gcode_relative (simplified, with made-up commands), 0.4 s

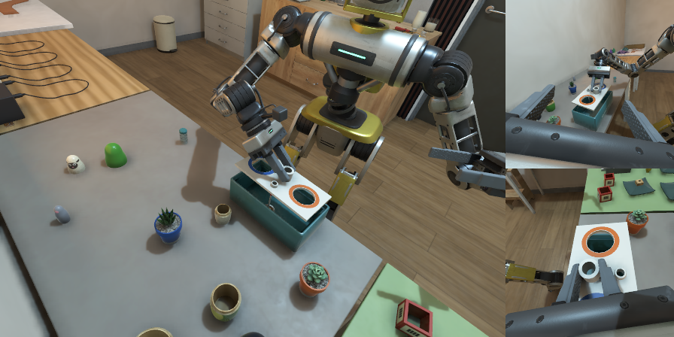R 405 15 140, -1 74 -67, 99 8 7, 28. L 316 293 277, 37 -93 -7, -89 -33 -33, 110. Base. Camera 854 175 572, -64 -36 -68, -57 81 10

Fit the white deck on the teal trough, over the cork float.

T1 G91 G1 X1.0 Y-0.7 Z-18.3 A0.0 B0.0 C0.0 S18.4
